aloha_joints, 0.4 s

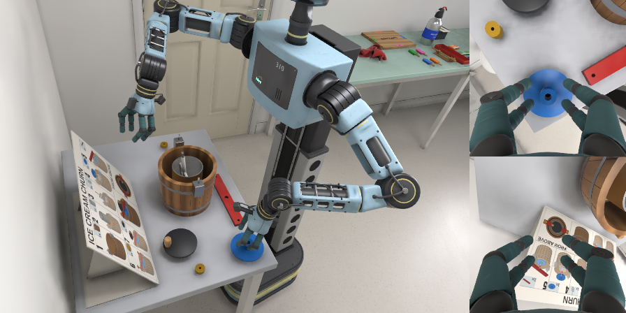R joints 96 46 -101 110 73 -69 -42, 523 -139 228, 36 7 -93, -32 95 -5, 42, tips 18 -29 131, 19 29 131, -19 29 131, -19 -29 131. L joints -27 59 -4 131 49 -68 85, 335 270 61, 21 -19 -96, -65 -76 1, 45, tips 19 30 131, 19 -31 131, -19 -30 131, -19 30 131. Torso joints 770. Base. Camera 797 737 952, -47 -59 -66, -84 53 12
[-0.476, 1.036, -0.068, 2.281, 0.852, -1.195, 1.492, 0.40, 0.019, 0.030, 0.131, 0.019, -0.031, 0.131, -0.019, -0.030, 0.131, -0.019, 0.030, 0.131, 1.668, 0.799, -1.759, 1.913, 1.281, -1.212, -0.725, 0.37, 0.018, -0.029, 0.131, 0.019, 0.029, 0.131, -0.019, 0.029, 0.131, -0.019, -0.029, 0.131, 0.770, 0.000, 0.000, 0.000]

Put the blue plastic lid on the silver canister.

[-0.432, 0.987, -0.155, 2.209, 0.796, -1.156, 1.465, 0.40, 0.019, 0.030, 0.131, 0.019, -0.030, 0.131, -0.019, -0.030, 0.131, -0.019, 0.030, 0.131, 1.667, 0.799, -1.759, 1.913, 1.281, -1.212, -0.725, 0.37, 0.018, -0.029, 0.131, 0.019, 0.029, 0.131, -0.019, 0.029, 0.131, -0.019, -0.029, 0.131, 0.770, 0.000, 0.000, 0.001]
